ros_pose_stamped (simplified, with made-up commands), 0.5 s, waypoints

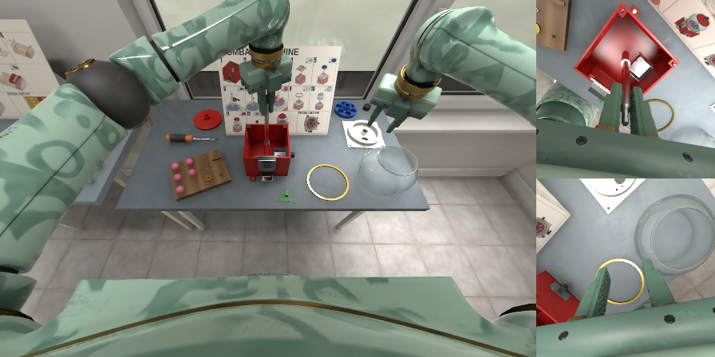R 520 -304 220, 18 -10 -98, -50 -87 0, 40. L 569 2 232, 0 1 -100, 47 -88 0, 12. Base. Head 0 60. Camera 158 0 558, 50 0 -86, -1 -100 0
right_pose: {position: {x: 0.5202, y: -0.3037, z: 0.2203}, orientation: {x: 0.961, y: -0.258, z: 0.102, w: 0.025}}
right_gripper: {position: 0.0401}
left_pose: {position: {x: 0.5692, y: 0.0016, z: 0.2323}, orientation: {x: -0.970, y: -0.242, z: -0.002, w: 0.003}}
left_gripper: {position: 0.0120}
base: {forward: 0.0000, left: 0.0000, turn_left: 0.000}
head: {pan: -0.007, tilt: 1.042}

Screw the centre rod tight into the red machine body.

right_pose: {position: {x: 0.5193, y: -0.3037, z: 0.2207}, orientation: {x: 0.960, y: -0.258, z: 0.102, w: 0.025}}
left_pose: {position: {x: 0.5680, y: -0.0005, z: 0.2336}, orientation: {x: -0.990, y: -0.144, z: 0.002, w: 0.004}}
left_gripper: {position: 0.0000}
base: {forward: 0.0001, left: -0.0001, turn_left: 0.000}
